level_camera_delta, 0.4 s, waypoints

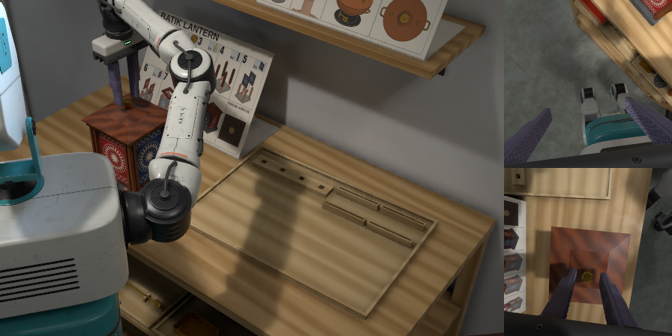R -290 915 1453, 0 100 0, -66 0 -75, 40. L -542 780 1068, 0 100 0, 97 0 25, 128. Base. Camera 1991, 1 61 79, 100 -1 0

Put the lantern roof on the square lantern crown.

R483469454500500501500 L500501499 B500500500
